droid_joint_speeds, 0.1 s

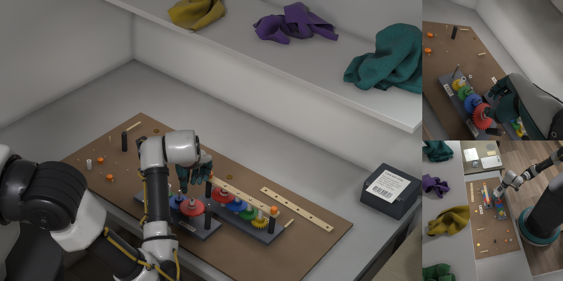R joints 13 30 119 23 -89 18, 479 -346 121, 0 0 -100, 100 -9 0, 22, tips 15 28 125, 21 65 126, 4 65 126, -13 65 122, -28 68 110. Torso joints 308. Base. Camera -853 -563 1263, 80 10 -60, 16 -99 5

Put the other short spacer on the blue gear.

[0.23, -0.06, -0.23, 0.40, 0.03, -0.69, 0.77, 0.000, 0.000, 0.000, 0.000, 0.000, 0.000, 0.000, 0.000, 0.000, 0.000, 0.000, 0.000, 0.000, 0.000, 0.000, 0.000, 0.000, 0.000, 0.00]
